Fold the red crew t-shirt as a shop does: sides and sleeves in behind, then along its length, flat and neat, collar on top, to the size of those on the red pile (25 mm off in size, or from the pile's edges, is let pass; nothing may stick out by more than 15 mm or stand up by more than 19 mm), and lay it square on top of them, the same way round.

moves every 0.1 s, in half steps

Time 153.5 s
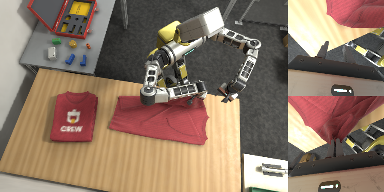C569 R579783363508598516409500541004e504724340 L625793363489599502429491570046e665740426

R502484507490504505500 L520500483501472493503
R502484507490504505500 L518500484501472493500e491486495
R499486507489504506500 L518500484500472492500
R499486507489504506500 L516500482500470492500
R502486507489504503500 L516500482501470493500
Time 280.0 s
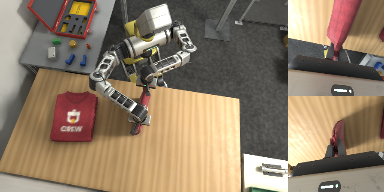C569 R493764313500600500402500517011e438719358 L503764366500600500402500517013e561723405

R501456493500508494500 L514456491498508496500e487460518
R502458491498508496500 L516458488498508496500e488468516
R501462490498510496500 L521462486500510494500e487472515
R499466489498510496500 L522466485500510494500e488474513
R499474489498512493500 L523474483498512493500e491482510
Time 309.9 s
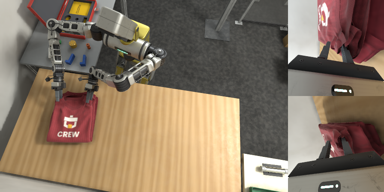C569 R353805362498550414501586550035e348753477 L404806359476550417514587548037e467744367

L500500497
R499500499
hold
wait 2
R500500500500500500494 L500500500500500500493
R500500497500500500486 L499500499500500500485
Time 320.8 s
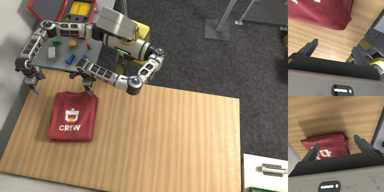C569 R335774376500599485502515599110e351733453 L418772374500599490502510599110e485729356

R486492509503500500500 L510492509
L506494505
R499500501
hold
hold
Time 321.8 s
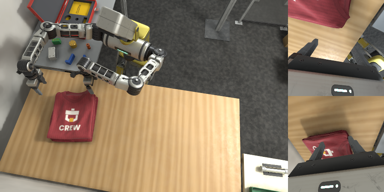C569 R339777370499598481502519598076e351734451 L419771376500600491502509600110e486729356

R542528451490500499483
R541530448489500501500
R541530448489500501484
R543532450487500499500e506504476
R543534450487500499486
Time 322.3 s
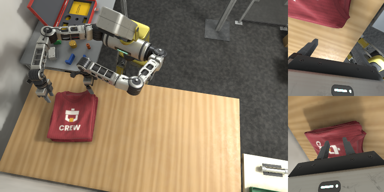C569 R350785356499596471502529596031e352736445 L419771376500600491502509600110e486729356

R540534450489500501500
R540534450489500501486 L500500500
R540536453489500501500
R539536454489500501492
R535534459490500499500
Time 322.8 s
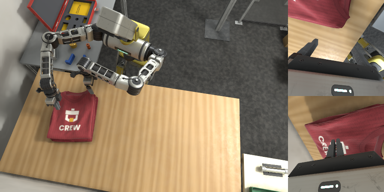C569 R360795343499592462502538592004e354739437 L419771376500600491502509600110e486729356

R529530465492500500495
R523522472494500500500
R515516481496498499500
R507508490
hold
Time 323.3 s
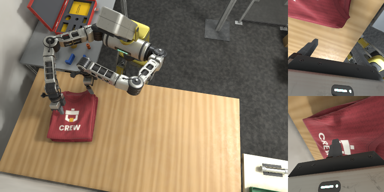C569 R365799337500591458502542591000e356742432 L419771376500600491502509600110e486729356

hold
R500504500
R500508500
R500514500
R500518500
R500522500
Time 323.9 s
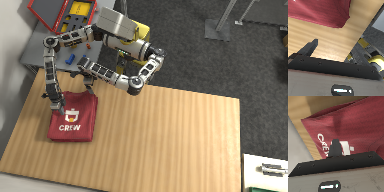C569 R365802337500591458502542591000e356743432 L419771376500600491502509600110e486729356

R500524500
R500526500
R500524500
R500522500
R500520500
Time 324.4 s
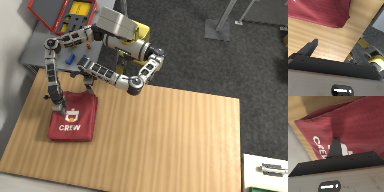C569 R365809337500591458502542591000e356746431 L419771376500600491502509600110e486729356

R500516500
R500512500
hold
hold
R499502501
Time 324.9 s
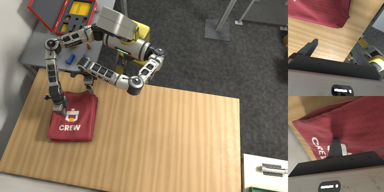C569 R365810337500591458502542591000e356747431 L419771376500600491502509600110e486729356

R499492501
R500480500
R500468500e501478501
R500462500
R501464501
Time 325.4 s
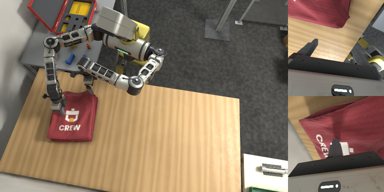C569 R365803337500591458502542591000e356743431 L419771376500600491502509600110e486729356

R500472500
R500480500
R500488500
hold
hold
hold
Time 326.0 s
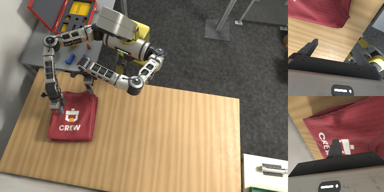C569 R365799338500591458502542591000e356741432 L419771376500600491502509600110e486729356

R502500489
R503502476499502501500
R503502464
R502502459497500500500
R504502460
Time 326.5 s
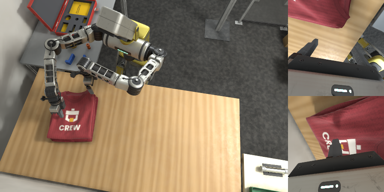C569 R365799331499590457502543590000e359742426 L419771376500600491502509600110e486729356

R503506467
R502514480
R501524493
R500536500
R499540501
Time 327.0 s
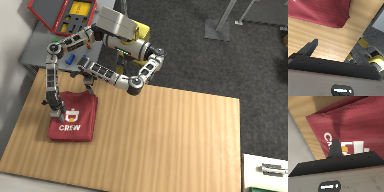C569 R365805326499590457502543590000e362745421 L419771376500600491502509600110e486729356

R500536500
R500526500
R500514500
R499504501
R499494501500500500500
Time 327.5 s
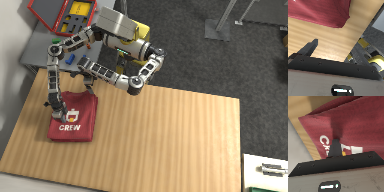C569 R365810326499590456502544590000e362748421 L419771376500600491502509600110e486729356

R500482500
R500466500
R500456500
R499460499
R494472497
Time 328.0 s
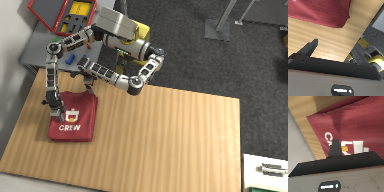C569 R365802326499590456502544590000e362744422 L419771376500600491502509600110e486729356

R478486491497500500500
R461496483
R445502477497500500500
R436500472497500500500
R439500475497500500500
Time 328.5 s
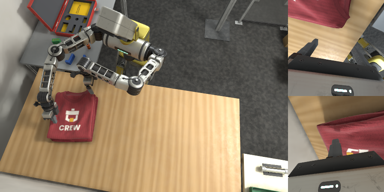C569 R354800322499589455502545589000e364747418 L419771376500600491502509600110e486729356

R452502481497500500500
R473510489
R488520495
R499534499
R500544500
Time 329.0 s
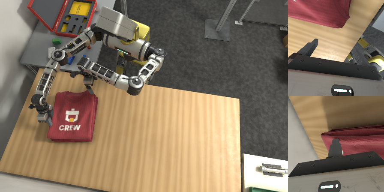C569 R347804319499588453502547588000e368751414 L419771376500600491502509600110e486729356

R499542501
R500528500
R500514500
R500504500
R500494500
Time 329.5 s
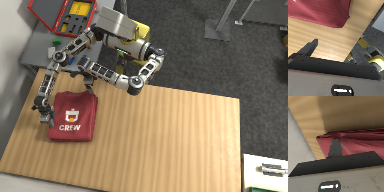C569 R347810319499588453502547588000e368754414 L419771376500600491502509600110e486729356

R500480500500500500500
R500464500
R500456500
R500460503
R500472508
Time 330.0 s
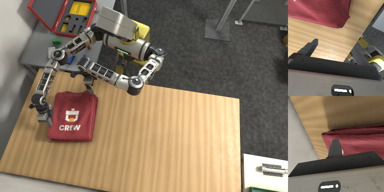C569 R347802319499588453502547588000e367750414 L419771376500600491502509600110e486729356

R499486528503500500500
R500496551506500500500
R499500564506500500500
R499502561506500500500
R501510541
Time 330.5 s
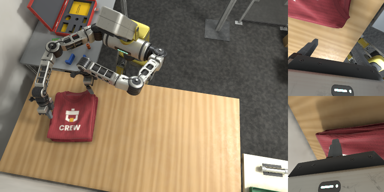C569 R347800332499590457502543590000e358746427 L419771376500600491502509600110e486729356

R501518517
R500534503
R500544500e502510491
R500542500e503508494
R500528500e500514497
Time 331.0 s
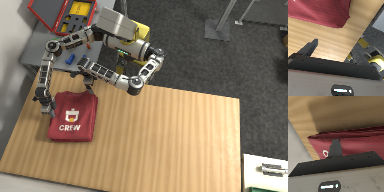C569 R347809334499590457502543590000e357749428 L419771376500600491502509600110e486729356

R500516500e500510497
hold
hold
hold
R500492500
R500478500
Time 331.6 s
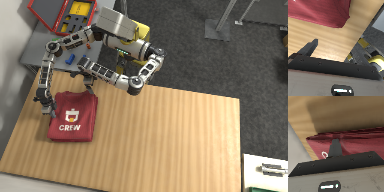C569 R347810334499590457502543590000e357749428 L419771376500600491502509600110e486729356

R500464500
R500456500
R501462501503500500500
R502472507
R500486530503500500500
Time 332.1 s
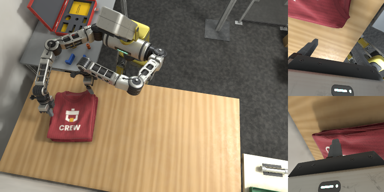C569 R347801335499591458502542591000e357745429 L419771376500600491502509600110e486729356

R498494552506500500500
R499500564506500500500
R501502561506500500500
R501510541
R499520516
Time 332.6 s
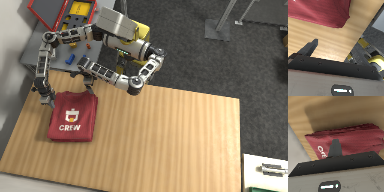C569 R347800349499592462502538592000e352744441 L419771376500600491502509600110e486729356

R500536503
R500544500
R500540500
R500530500
R500516500
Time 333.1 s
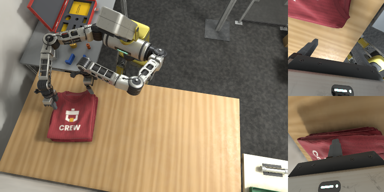C569 R347810349499593462502538592000e351748441 L419771376500600491502509600110e486729356

hold
R500492500
R500478500
R500462500
R500454500
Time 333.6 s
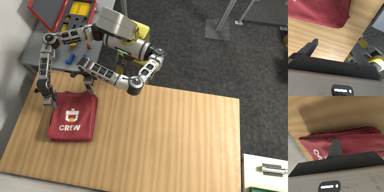C569 R347806349499593462502538593000e351746441 L419771376500600491502509600110e486729356

R501460501503500500500
R505474507
R515488525506500500500e496486516
R525496544508500500500e493484529
R535498559508500500500
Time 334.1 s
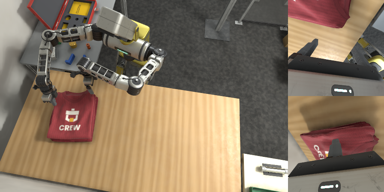C569 R351800354499594466502534594000e351742445 L419771376500600491502509600110e486729356

R541500567508500500500
R538502565510500501500
R531502552510500501500
R518510530508498500500
R508520512
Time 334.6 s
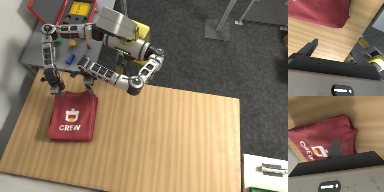C569 R359800368499596473502527596000e349741454 L419771376500600491502509600110e486729356

R503536503
R500546500
R500542500
R500530500
R500516500
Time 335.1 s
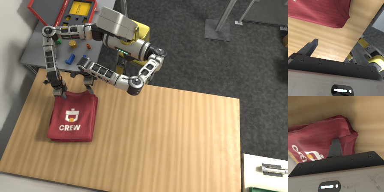C569 R360810369499597474502526597000e348745453 L419771376500600491502509600110e486729356

hold
hold
R500494500
R500482500
R500466500
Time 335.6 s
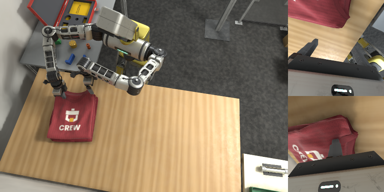C569 R360808369499597474502526597000e348745453 L419771376500600491502509600110e486729356

R500454500500500500513e503476503
R499444499501500499500e504474498
R496440496503500500524
R488440489504500501500
R481442483506500500515
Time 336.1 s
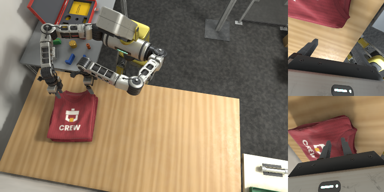C569 R358793367499597476502524597046e349739453 L419771376500600491502509600110e486729356

R476450478506500500500
R476458478503500500507
R481468483503500500500
R484478488
R491490492
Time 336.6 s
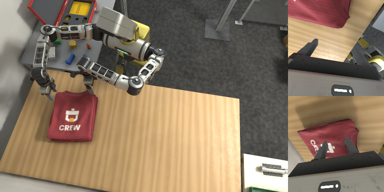C569 R353784363500598479502521598055e352735446 L419771376500600491502509600110e486729356

hold
R500500500
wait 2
R494498503500500500504
R488494508501500501512
R481490512503500500500
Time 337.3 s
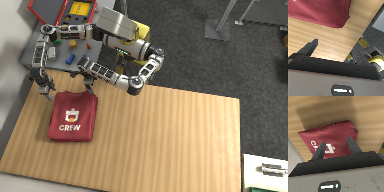C569 R351783364499598480501520598067e352735447 L419771376500600491502509600110e486729356

R477486517503502500510
R471484523503500500500
R467482524503500500511
R464482524503500500500
R464482524504500501511
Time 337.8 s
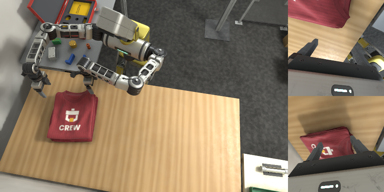C569 R342778370500598482502518598099e351735450 L419771376500600491502509600110e486729356

R466480526504500501500
R467480524503500500507
R470482521503500500500
R473486518503500500504
R479490514503500500500
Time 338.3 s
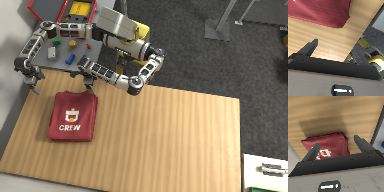C569 R334774376500599485502515599110e351734453 L419771376500600491502509600110e486729356

R485494511503500500500
R493496505
hold
hold
hold
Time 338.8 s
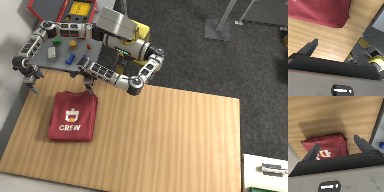C569 R333773377500599486502514599110e351734453 L419771376500600491502509600110e486729356

hold
hold
hold
hold
hold
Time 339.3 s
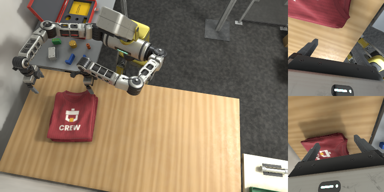C569 R333773377500599486502514599110e351734453 L419771376500600491502509600110e486729356

done
